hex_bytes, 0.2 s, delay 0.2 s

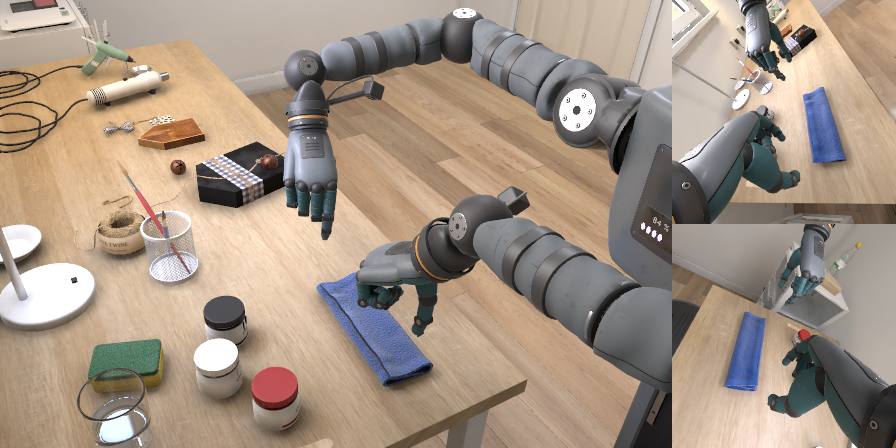R -21 557 789, 0 100 0, 11 0 -99, 33, tips 15 13 124, 15 80 125, 6 43 74, -10 40 66, -21 39 60. L 76 557 582, 0 100 0, 72 0 -69, 33, tips 15 -13 125, 15 -80 125, 6 -43 74, -10 -40 66, -21 -39 59. Camera 1457, 0 58 81, 100 0 0

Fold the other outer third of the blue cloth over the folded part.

8127FD7FC800800801A6F8008008008008008008008008008008008008008008008128067F8800800801A60800800800800800800800800800800800800800800800
